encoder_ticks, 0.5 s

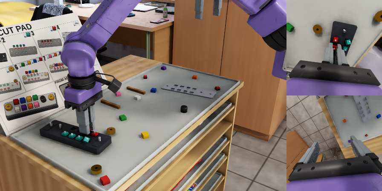R joints 105 15 94 80 60 125 -156, 501 0 248, 0 0 -100, 0 100 0, 94. L joints 139 30 -42 90 26 -49 -24, 375 619 46, 0 0 -100, -39 92 0, 12. Torso joints 680. Base. Camera -256 939 469, 70 -57 -43, -63 -77 -1
3242,2218,3119,2963,2726,3465,270,94,3632,2393,1568,3071,2349,1488,1776,12,680,0,0,2048

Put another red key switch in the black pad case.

3242,2216,3118,2961,2726,3465,269,94,3620,2401,1576,3066,2347,1499,1773,0,680,0,0,2048
